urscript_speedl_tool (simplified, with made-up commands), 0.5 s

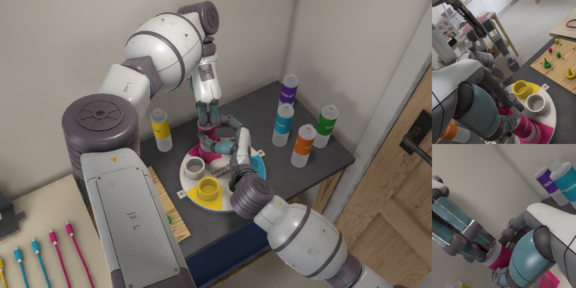R -28 821 648, -77 20 60, 62 1 79, 39, tips 22 27 153, 34 87 154, 9 87 153. L -41 769 656, 0 100 -1, -28 1 96, 14, tips 29 -41 153, 34 -76 155, 8 -74 154. Base. Camera 1757, -1 81 59, 100 1 0

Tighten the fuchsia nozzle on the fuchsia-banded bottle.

right: speedl(in_tool([0.000, 0.000, 0.000, 0.00, 0.00, 0.00]), a=5)
right: rq_move(163)
right: set_thumb([0.000, -0.032, 0.007])
right: set_index([0.002, 0.016, 0.002])
right: set_middle([0.000, 0.014, 0.002])
left: speedl(in_tool([0.000, 0.000, -0.001, 0.00, 0.00, 0.01]), a=5)
left: rq_move(217)
left: set_thumb([0.014, 0.029, 0.009])
left: set_index([0.003, -0.019, 0.005])
left: set_middle([-0.001, -0.012, 0.005])
set_base([0.000, 0.000, 0.000])
